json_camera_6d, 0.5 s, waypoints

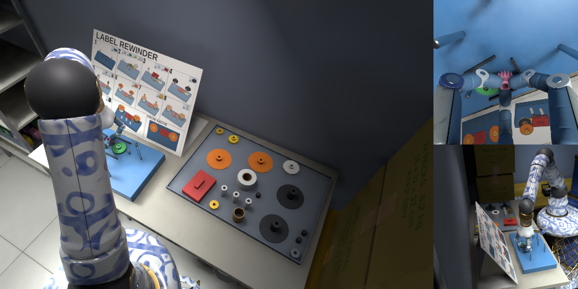R -350 -13 877, -3 61 79, -6 -79 61, 10, tips 0 -14 132, 11 7 132, -11 5 132. Camera 756, 4 -61 -79
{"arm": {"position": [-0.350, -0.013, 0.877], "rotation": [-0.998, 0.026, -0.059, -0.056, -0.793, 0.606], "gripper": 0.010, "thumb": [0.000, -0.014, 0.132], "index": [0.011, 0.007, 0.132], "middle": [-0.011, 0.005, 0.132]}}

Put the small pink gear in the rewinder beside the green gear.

{"arm": {"position": [-0.350, -0.005, 0.887], "rotation": [-0.998, 0.022, -0.065, -0.057, -0.794, 0.606], "gripper": 0.000, "thumb": [0.000, -0.003, 0.124], "index": [-0.004, -0.003, 0.119], "middle": [0.005, -0.004, 0.119]}}
